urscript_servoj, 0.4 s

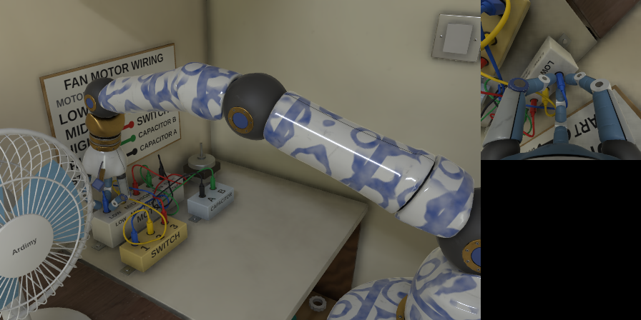R joints -6 64 -9 40 8 64 -10, 754 33 89, 21 -1 -98, 96 18 21, 16, tips 0 -17 146, 14 8 145, -12 7 145. Torso joints 525. Base. Camera 74 531 586, 49 -75 -45, -83 -55 0
servoj([-0.1082, 1.1252, -0.1589, 0.6962, 0.1373, 1.1143, -0.1771])
rq_move(227)
set_thumb([0.000, -0.017, 0.146])
set_index([0.014, 0.008, 0.145])
set_middle([-0.012, 0.007, 0.145])
set_torso([0.525])
set_base([0.000, 0.000, 0.0000])

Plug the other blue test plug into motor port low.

servoj([-0.1084, 1.0691, -0.1594, 0.6938, 0.1320, 1.1729, -0.1764])
rq_move(201)
set_thumb([0.000, -0.021, 0.147])
set_index([0.019, 0.010, 0.147])
set_middle([-0.023, 0.013, 0.148])
set_base([0.000, 0.000, -0.0001])
